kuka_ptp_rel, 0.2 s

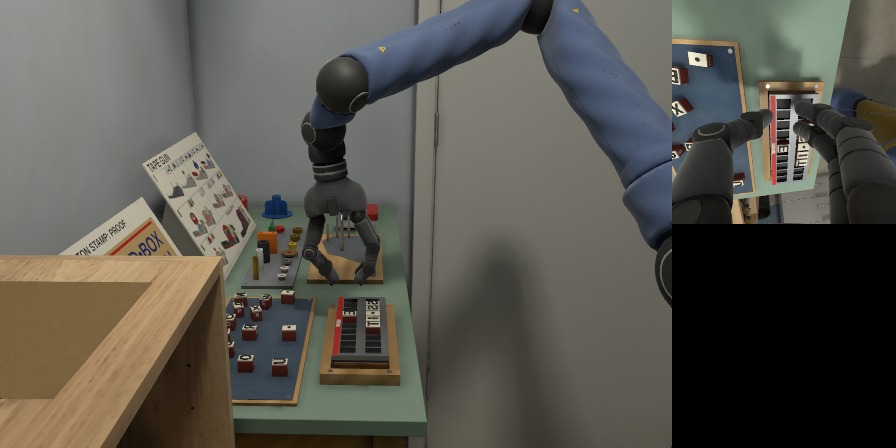R joints 0 134 -9 113 -69 43 -41, 494 -634 99, -13 6 -99, -90 41 14, 27, tips 0 -26 177, 15 23 178, -15 24 178. Torso joints 382. Base. Camera 875 383 523, -32 -90 -29, -94 34 -1

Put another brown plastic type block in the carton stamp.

PTP_REL {A1 -2.64, A2 -0.19, A3 -0.33, A4 -5.15, A5 0.57, A6 -0.05, A7 -2.18}
GRIP(26.4)
